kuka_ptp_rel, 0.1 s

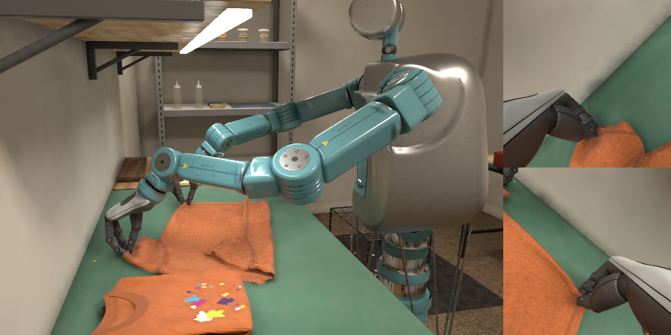R joints 79 6 -83 60 39 -58 55, 655 -6 17, 2 0 -100, 99 16 2, 0, tips 15 39 125, 22 52 126, 4 51 126. L joints 64 32 -49 62 31 -61 41, 692 335 17, 3 0 -100, -96 -29 -3, 0, tips 15 -40 126, 22 -49 125, 4 -51 127. Torso joints 255. Base. Camera 299 1142 414, 13 -96 -24, -99 -13 0

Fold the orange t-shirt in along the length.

R: SET_thumb({thumb_x 1.0, thumb_y 10.3, thumb_z -4.7})
R: SET_index({index_x -0.9, index_y -7.9, index_z -2.9})
R: SET_middle({middle_x 0.9, middle_y -4.6, middle_z -2.0})
L: SET_thumb({thumb_x 2.1, thumb_y -11.5, thumb_z -4.9})
L: SET_index({index_x -0.7, index_y 7.3, index_z -3.1})
L: SET_middle({middle_x 0.9, middle_y 3.6, middle_z -1.3})
